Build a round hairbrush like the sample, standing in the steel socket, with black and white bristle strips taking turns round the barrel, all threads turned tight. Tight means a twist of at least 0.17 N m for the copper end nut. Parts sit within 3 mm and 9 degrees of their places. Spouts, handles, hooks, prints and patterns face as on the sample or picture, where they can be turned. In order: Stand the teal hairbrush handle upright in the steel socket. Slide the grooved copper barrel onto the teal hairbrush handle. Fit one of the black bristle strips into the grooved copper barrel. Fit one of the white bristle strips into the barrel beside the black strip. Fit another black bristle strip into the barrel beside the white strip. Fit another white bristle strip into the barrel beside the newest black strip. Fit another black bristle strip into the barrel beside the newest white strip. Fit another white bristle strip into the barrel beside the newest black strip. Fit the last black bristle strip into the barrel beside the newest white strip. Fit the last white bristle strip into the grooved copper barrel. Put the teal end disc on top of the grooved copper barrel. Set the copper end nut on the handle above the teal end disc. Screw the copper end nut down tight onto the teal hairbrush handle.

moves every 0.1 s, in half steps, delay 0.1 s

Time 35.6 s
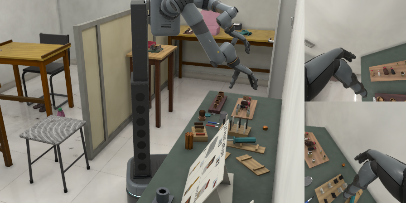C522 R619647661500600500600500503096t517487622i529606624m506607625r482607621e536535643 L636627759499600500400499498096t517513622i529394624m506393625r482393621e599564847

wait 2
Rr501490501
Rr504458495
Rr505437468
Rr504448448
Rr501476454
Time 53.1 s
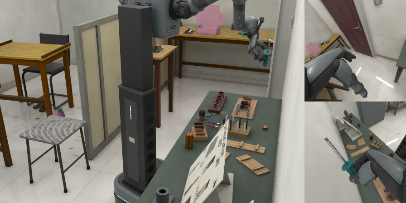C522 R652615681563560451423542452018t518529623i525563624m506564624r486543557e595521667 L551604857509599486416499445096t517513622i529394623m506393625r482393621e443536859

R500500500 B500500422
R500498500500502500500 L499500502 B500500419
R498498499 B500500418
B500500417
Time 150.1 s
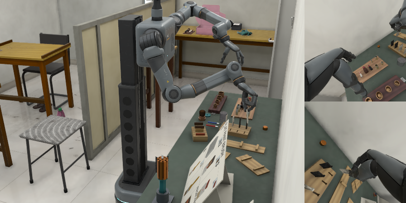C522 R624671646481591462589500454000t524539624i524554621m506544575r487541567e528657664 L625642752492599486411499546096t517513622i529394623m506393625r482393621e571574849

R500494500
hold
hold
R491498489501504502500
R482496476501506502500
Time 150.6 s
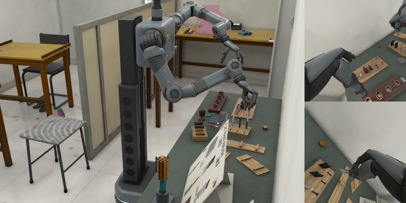C522 R624671646481591462589500454000t524539624i524554621m506544575r487541567e529656664 L625642752492599486411499546096t517513622i529394623m506393625r482393621e571574849

R467492457501512502500
R455488442503516503500e479502479
R455488442503516503500e479502479
R457488447504514501500e480502483
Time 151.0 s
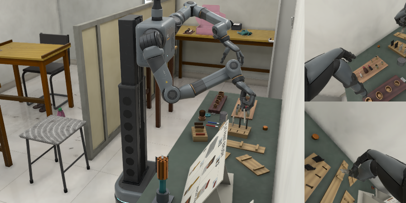C522 R616668636475591466584503445000t524539624i524554621m506544575r487541567e525657660 L625642752492599486411499546096t517513622i529394623m506393625r482393621e571574849

R454486444503516503500
R445484435503518503500
R436480428501520502500
R431480425501520502500
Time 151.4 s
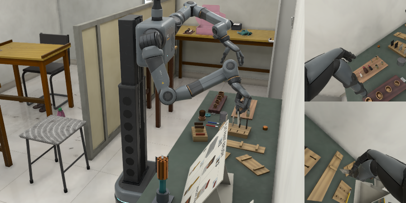C522 R605665623470591472576505435000t524539624i524554621m506544575r487541567e519657657 L625642752492599486411499546096t517513622i529394623m506393625r482393621e571574849

R430478422501520502500
R430478427501518502500
R431474425502518501500
R431474425501518502500
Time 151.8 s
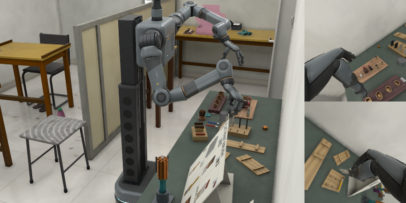C522 R589660606465591479566507425000t524539624i524554621m506544575r487541567e513657652 L625642752492599486411499546096t517513622i529394623m506393625r482393621e571574849

R429472424501518502500
R431472425502518501500e478488470
R433472425502518501500
R431470425499518502500
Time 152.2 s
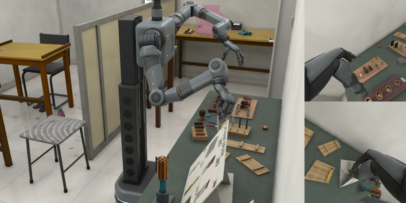C522 R573654590462591485555509417000t524539624i524554621m506544575r487541567e509654646 L625642752492599486411499546096t517513622i529394623m506393625r482393621e571574849

R432470423500518500500
R435470424500516500500
R435466424500516500500
R436466422500516500500
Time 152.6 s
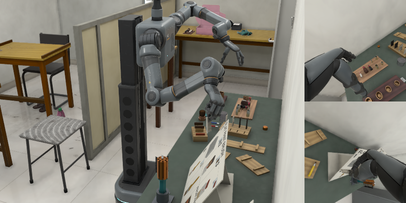C522 R558648573461591491543510410000t524539624i524554621m506544575r487541567e507650639 L625642752492599486411499546096t517513622i529394623m506393625r482393621e571574849

R436468422499516502500
R438468423499516502500
R438466421500516500500
R438468421500516500500
